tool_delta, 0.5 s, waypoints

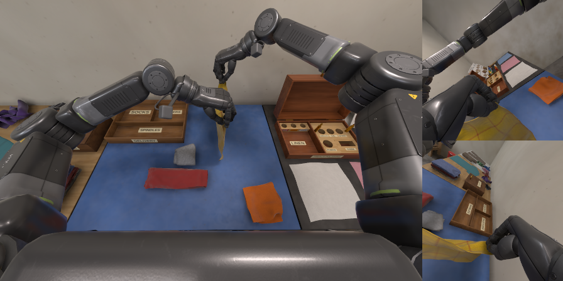R 41 325 528, -14 99 4, -95 -14 28, 0, tips 14 40 124, 21 47 124, 4 50 125, -13 47 122, -28 49 109. L 45 331 300, 35 94 1, -94 35 0, 0, tips 13 -43 124, 22 -48 125, 4 -51 125, -13 -47 122, -28 -49 109. Base. Head 0 54. Camera 624, 0 82 58, 100 0 0

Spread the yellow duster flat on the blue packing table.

R520569511500500500500t503521491i499491496m501494497r500500500l500500500 L500569477495500500500t504479491i498511495m500506498r500500500l500500500 B500500500
